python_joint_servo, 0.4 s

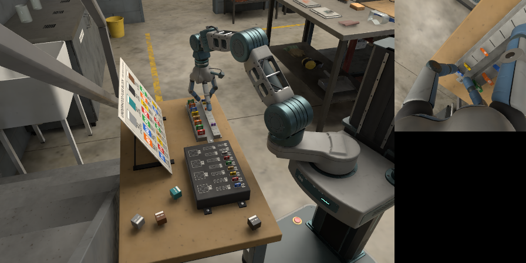R joints 41 42 41 70 0 69 -68, 241 -583 44, 0 1 -100, 96 -27 0, 25, tips 0 -22 158, 124 0 138, 0 22 158, -124 0 138. Torso joints 552. Base. Camera 760 437 745, -33 -71 -62, -89 46 -5
arm.servo_j([0.713, 0.740, 0.720, 1.224, 0.003, 1.204, -1.178])
arm.gripper.move(0.025)
arm.move_thumb(0.000, -0.022, 0.158)
arm.move_index(0.124, 0.000, 0.138)
arm.move_middle(0.000, 0.022, 0.158)
arm.move_ring(-0.124, 0.000, 0.138)
torso.move(0.552)
base.move(0.000, 0.000, 0.000)

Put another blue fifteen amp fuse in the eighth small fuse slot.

arm.servo_j([0.704, 0.751, 0.723, 1.244, 0.003, 1.176, -1.180])
arm.gripper.move(0.026)
arm.move_thumb(0.000, -0.022, 0.157)
arm.move_middle(0.000, 0.023, 0.158)
